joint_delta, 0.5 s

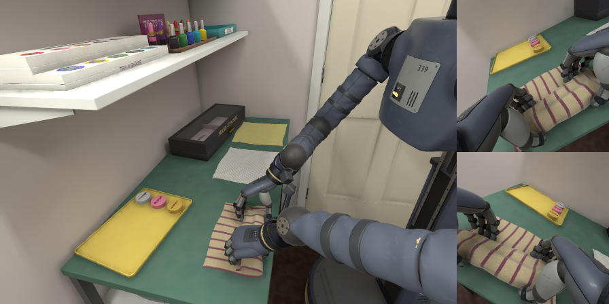R joints 33 5 -62 91 0 -78 78, 510 87 480, 4 26 -97, 99 -14 0, 61, tips 15 7 125, 21 84 125, 4 83 126, -13 86 122, -27 81 110. L joints 68 57 -102 102 44 -28 62, 521 204 482, -6 -25 -97, -97 23 0, 52, tips 15 -13 125, 21 -80 125, 4 -78 125, -13 -77 122, -28 -78 109. Torso joints 729. Base. Camera 524 623 1021, 8 -86 -50, -100 -6 -6

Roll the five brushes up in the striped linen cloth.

R495496499504490489510474t500511499i500489499m500492499r500490499l499492499 L498499501498499500502479t500482498i500511499m500503499r500505500l500503500 B500500500
